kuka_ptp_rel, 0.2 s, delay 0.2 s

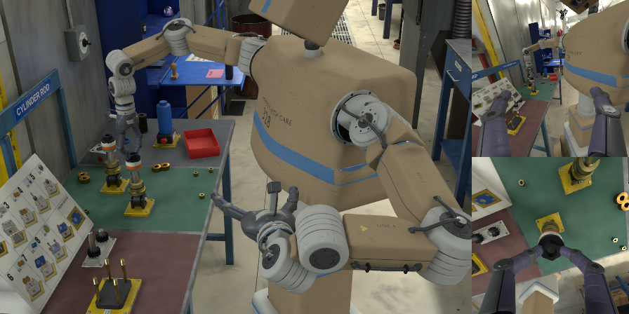R joints 103 67 -122 76 -71 9 -119, 351 -561 218, 0 0 -100, -79 -62 1, 23, tips 0 -19 144, 0 21 146. L joints 41 74 -30 103 -65 73 125, 281 256 485, -22 -97 -7, -97 23 -6, 126, tips 0 75 146, 0 -74 147. Torso joints 674. Base. Camera 641 1047 1013, -34 -82 -46, -92 39 -3

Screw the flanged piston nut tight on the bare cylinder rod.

R: PTP_REL {A1 -2.55, A2 0.00, A3 3.91, A4 -1.20, A5 -1.60, A6 -0.60, A7 21.89}
R: GRIP(8.7)
R: SET_thumb({thumb_x 0.0, thumb_y -2.1, thumb_z 1.1})
R: SET_index({index_x 0.0, index_y 3.0, index_z 2.0})
L: PTP_REL {A1 0.13, A2 -0.03, A3 -0.13, A4 -0.08, A5 -0.08, A6 0.01, A7 -0.08}
